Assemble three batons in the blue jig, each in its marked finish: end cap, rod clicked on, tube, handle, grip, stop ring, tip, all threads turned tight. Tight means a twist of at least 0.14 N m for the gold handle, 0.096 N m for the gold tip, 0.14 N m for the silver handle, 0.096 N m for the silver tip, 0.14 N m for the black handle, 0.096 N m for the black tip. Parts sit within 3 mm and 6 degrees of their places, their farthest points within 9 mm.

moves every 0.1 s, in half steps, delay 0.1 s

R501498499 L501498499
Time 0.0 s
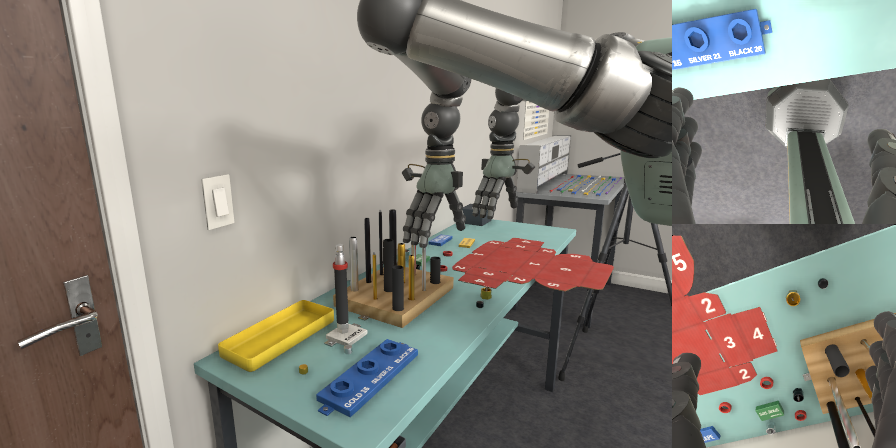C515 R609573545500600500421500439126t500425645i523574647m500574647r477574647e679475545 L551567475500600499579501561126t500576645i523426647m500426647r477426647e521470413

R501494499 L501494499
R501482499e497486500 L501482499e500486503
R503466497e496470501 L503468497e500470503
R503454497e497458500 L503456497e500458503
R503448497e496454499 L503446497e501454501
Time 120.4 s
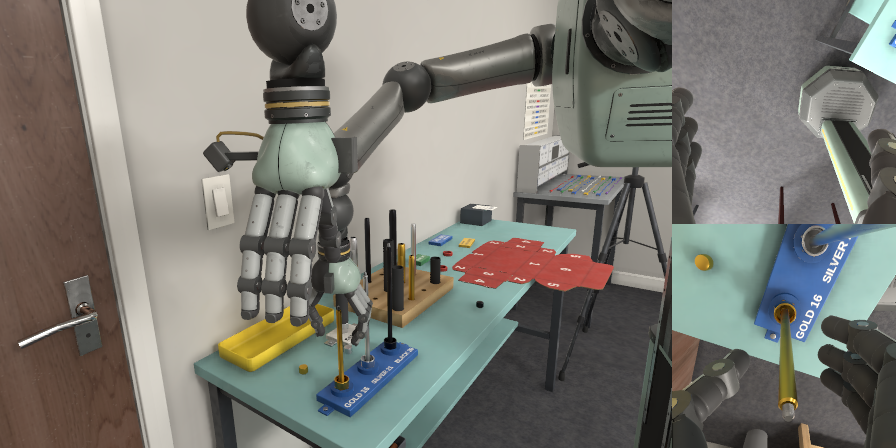C515 R495603437500600500598500478052t500464645i523535647m500534646r477535647e537492486 L490540351500600499533501595126t500576645i523426647m500426647r477426647e537457297

hold
hold
hold
R499506501
R496516504
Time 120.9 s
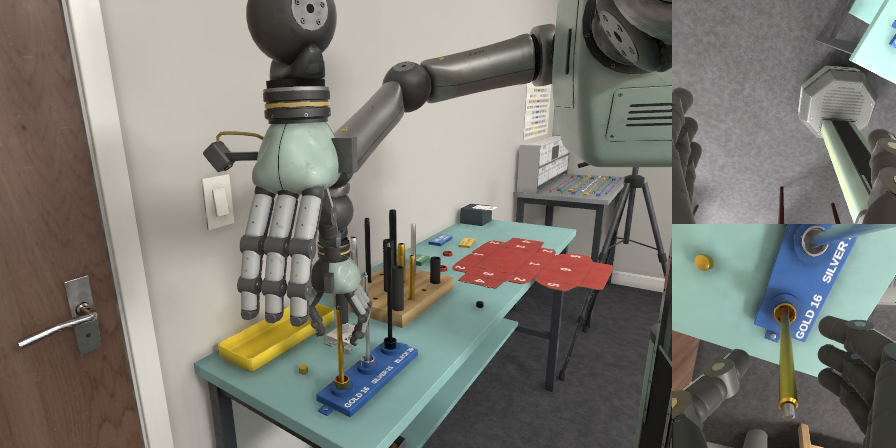C515 R495603437500600501598500478052t500464645i523534647m500534646r477534647e537492485 L490540351500600499533501595126t500576645i523426647m500426647r477426647e537457297

R492528506
R490534504
R493536504
R494532506
R499526504
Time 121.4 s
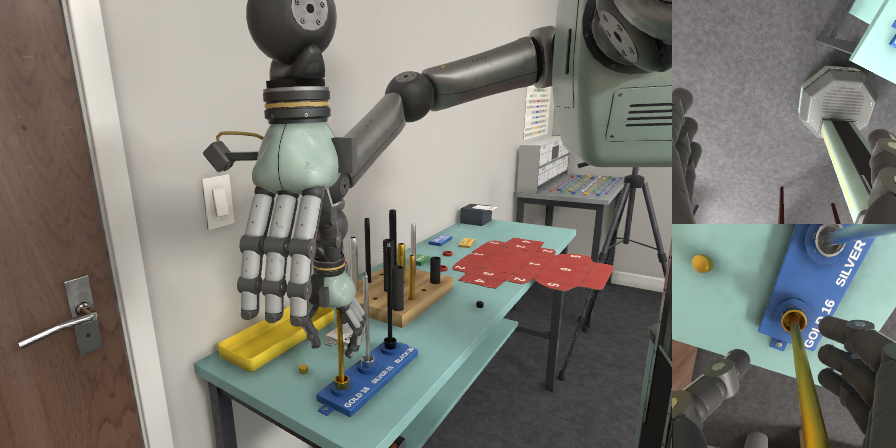C515 R492612438500600501597500478052t500464645i523534647m500534646r477534647e538499480 L490540351500600499533501595126t500576645i523426647m500426647r477426647e537457298

R503518503
R504514501
R503512500
R501512501e507520490
R503512503e507524493
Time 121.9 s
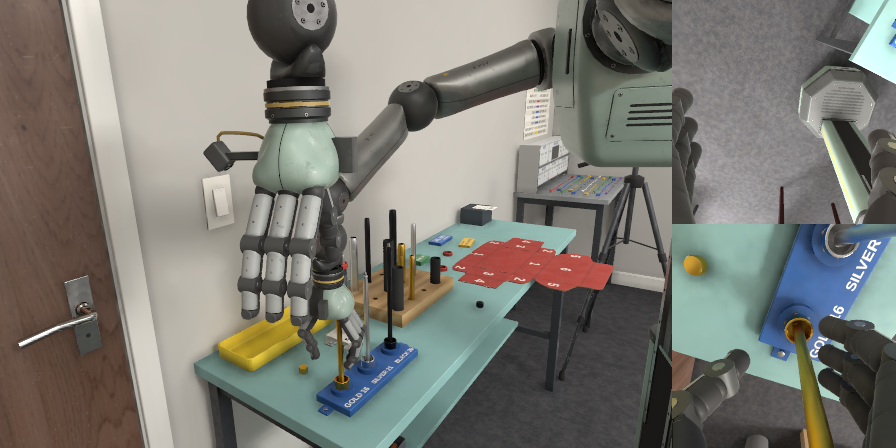C515 R492617438500600500598500478052t500464645i523534647m500534646r477534647e539502478 L490540351500600499533501595126t500576645i523426647m500426647r477426647e537457298

R506516503
R506520503
R506526503
R506528503
R506528503
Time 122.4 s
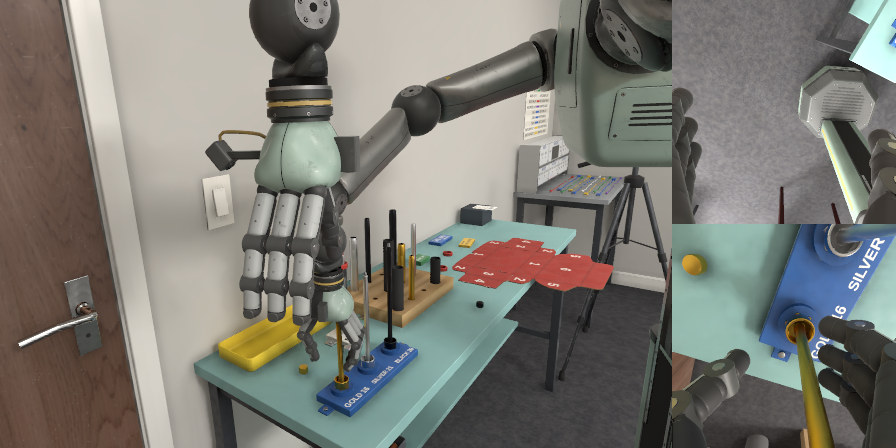C515 R492617438500600500598500478052t500464645i523534647m500534646r477534647e540504478 L491540351500600499533501595126t500576645i523426647m500426647r477426647e537457298

hold
hold
hold
R507516504t500501500
R507498504i500499500m500499500r500499500
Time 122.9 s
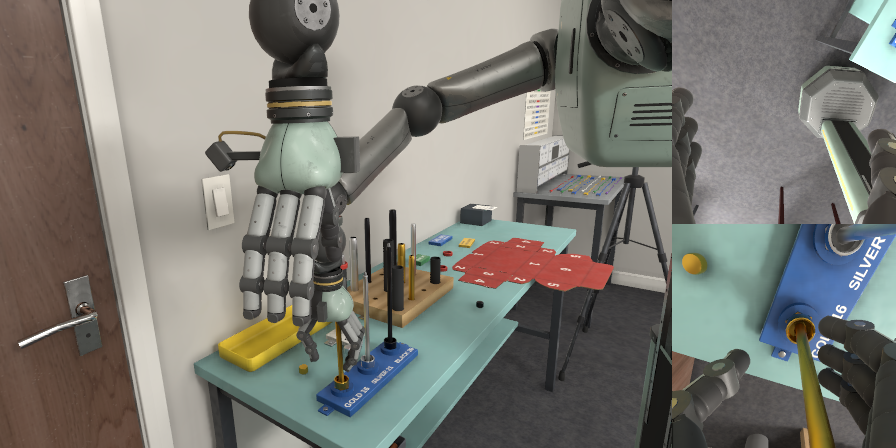C515 R492617438500600500598500478052t500464645i523534647m500534646r477534647e540504478 L491540351500600499533501595126t500576645i523426647m500426647r477426647e536457298

R503466503
R504426501
R507388504
R509366508
R509358520
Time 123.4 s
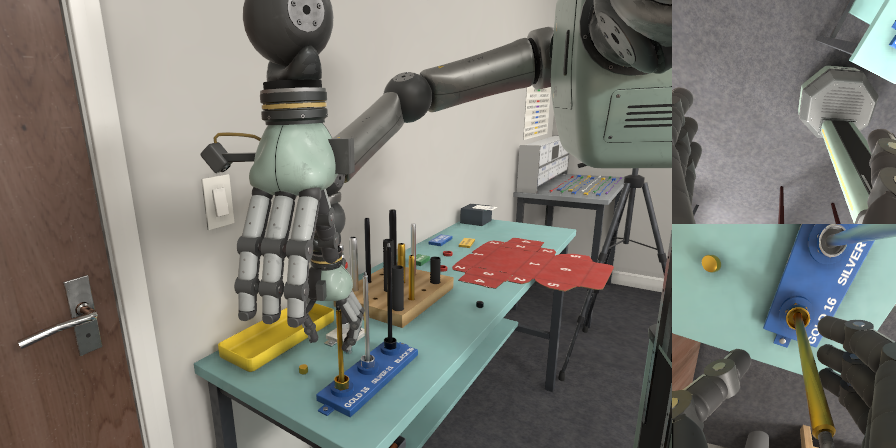C515 R492600439500600500598500478051t500465645i523534647m500533646r477534647e537490489 L490540351500600499533501595126t500576645i523426647m500426647r477426647e537457297

R510364535e499400550
R515380559e512398565
R519396583e525402575
R526424607e536420586
R532450627e546444596
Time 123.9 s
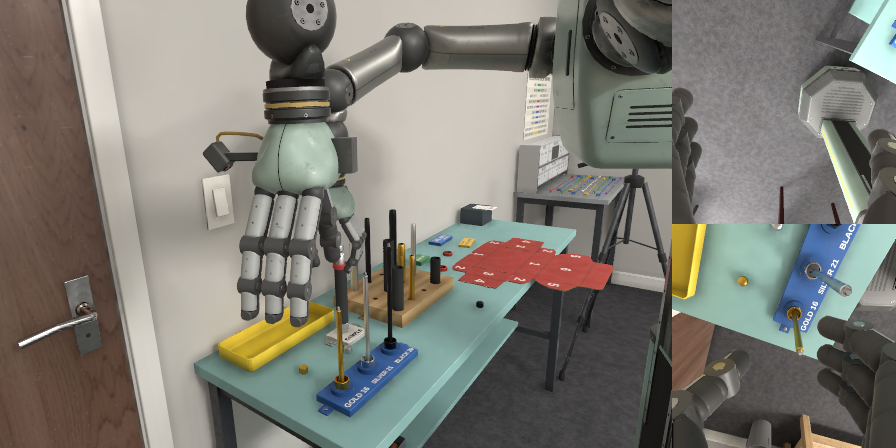C515 R495567454499600501598501478051t500465645i523533647m500533646r477534647e542464509 L490540351500600499533501595126t500576645i523426647m500426647r477426647e537457298

R533472637
R532482638
R533488637
R533488637
R532488633500500500500e565490570
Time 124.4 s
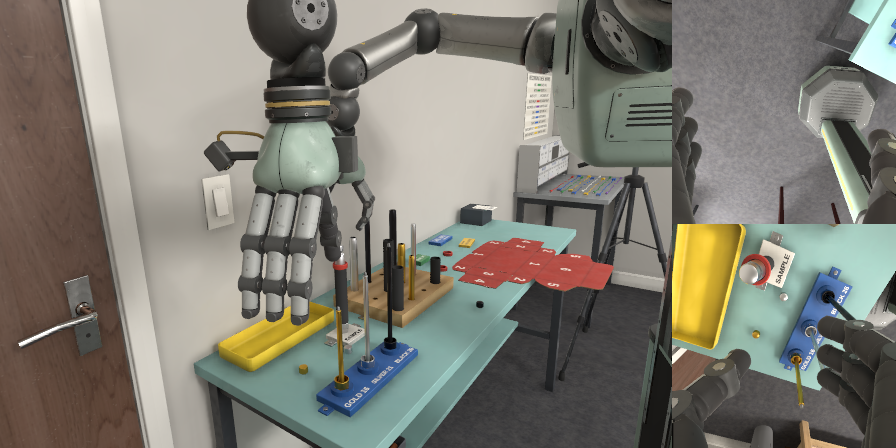C515 R503561491500600500598500478051t500465645i523533647m500533646r477534647e559458535 L490540351500600499533501595126t500576645i523426647m500426647r477426647e537457297

R532490636
R533492637
R533496637
R532498638500500500500
R532502636
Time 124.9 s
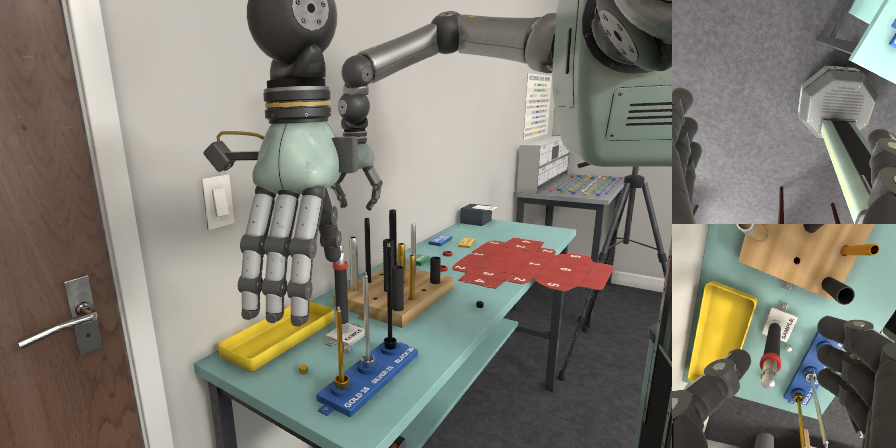C515 R511559529500600500598500478051t500465645i523533647m500533646r477534647e579458552 L490540351500600499533501595126t500576645i523426647m500426647r477426647e537457297

R530510626
R528516614
R523524590500500500500
R519530566
R509528540
